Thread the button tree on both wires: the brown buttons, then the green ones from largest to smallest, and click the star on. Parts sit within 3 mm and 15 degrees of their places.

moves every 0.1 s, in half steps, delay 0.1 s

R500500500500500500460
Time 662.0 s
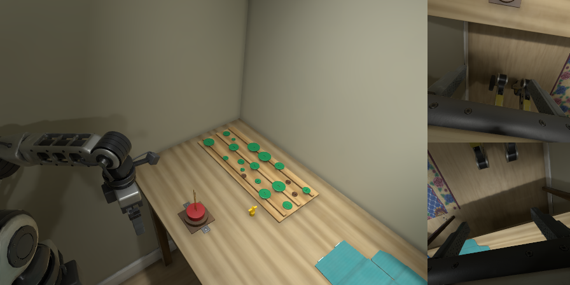C540 R448610282500600500450500587110e445572212 L447645353500600500550500413110e376601361

R510504490501496506460 L500486493496502498500
R525508474503490514460 L498464480493504492500
R542514457505488520460 L496440465489506488500
R554518446507486524461e553534444 L493422456485508486500
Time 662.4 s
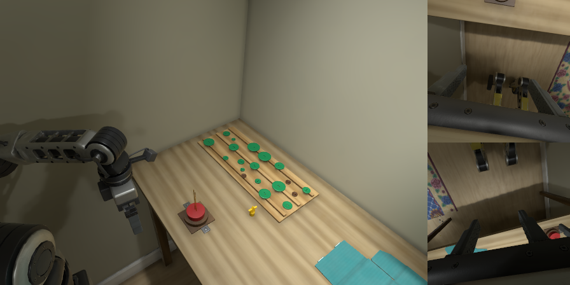C540 R452611278493600502447495584053e448574209 L447640350504600497548495412110e375601361

R566522442510488522500e552540438 L491412452484510484500
R575524441513492518500e545542438 L486408448483512482500
R577524442511498512500e535540441 L484408447483512482500
R578526444509502504500e527536446 L482408448485514481500
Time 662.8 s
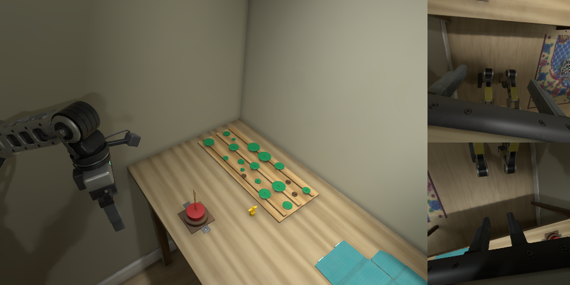C540 R466616266478597508442480579029e459582196 L444621339516597484539479410110e371597360

R581528444506508499500e521534451 L482408448486514480500
R581528444505514497500e516532456 L479410447486514480500
R583528443502518496500e510528462 L479410447485512481500
R583530443499520494500e508522470 L477408448486512480500
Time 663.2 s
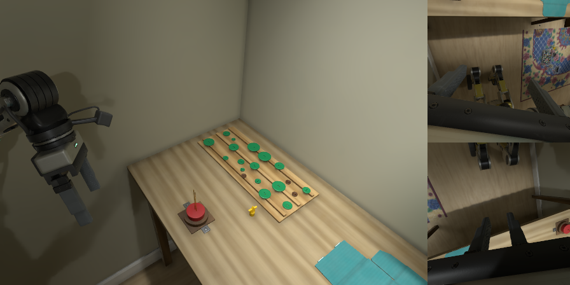C540 R484622254479597515448476582029e464590185 L440601328527592471526465410110e368592358

R582530442494524494500e507520475 L475410445486514480500
R580532438492528493500e506518478 L477414439487514482500
R581532436491530492500e505518481 L480420433489514485500
R581532436491532492500e506516487 L481424426492516486500
